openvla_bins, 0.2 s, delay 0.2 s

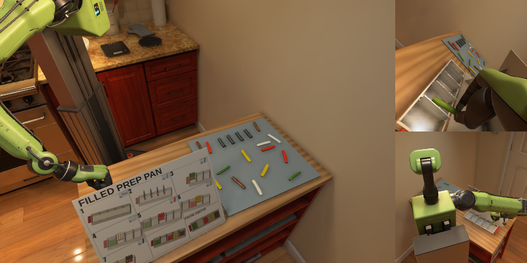R -324 203 809, 18 81 56, 88 -38 27, 0, tips 14 39 124, 16 55 126, 6 45 64, -10 42 58. Base. Camera 830, -1 -72 -69

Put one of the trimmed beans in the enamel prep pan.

126 136 132 116 133 125 0 128 128 128 128 128 128 128 128 128 128 128 128 128 128 128
